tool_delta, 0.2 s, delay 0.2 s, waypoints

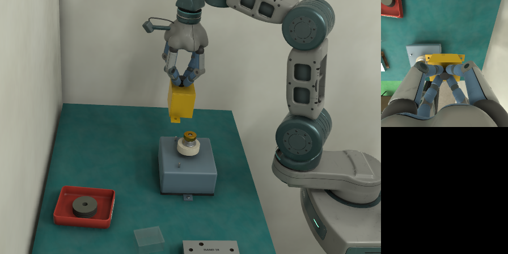R 46 621 1172, 0 100 0, 63 0 77, 17, tips 0 -17 157, 18 0 157, 0 19 158, -18 0 158. Base. Camera 870, 6 55 83, 99 -11 0

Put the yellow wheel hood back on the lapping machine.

R436443508500499500485t500515492i480500489m500476487r524500487 B501500500
